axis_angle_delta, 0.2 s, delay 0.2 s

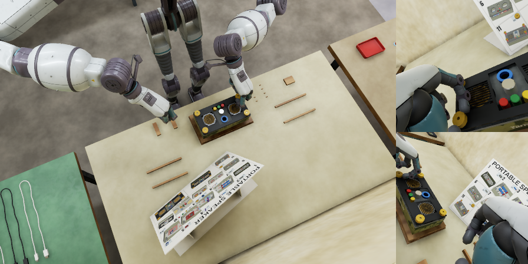R 438 -238 193, -1 0 -100, 83 55 0, 15, tips 24 34 133, 26 83 135, 9 55 92. L 453 101 75, 2 2 -100, -97 -25 -2, 2, tips 11 -41 133, 40 -72 135, 9 -55 90. Base. Camera 861 -262 1185, -29 12 -95, 41 91 -1

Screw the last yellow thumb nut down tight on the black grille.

right position: 0.0 0.0 0.0; gripper: 1.4; thumb: 0.0 0.0 0.0; index: 0.1 0.0 0.0; middle: 0.0 0.0 0.0
left position: 0.1 0.1 -0.1; rotation: -1.00 -0.03 0.06 0.1; gripper: 1.3; thumb: 1.0 0.7 0.0; index: -0.9 -0.9 0.0; middle: 0.0 0.0 0.0
base: 0.0 0.0 0.0
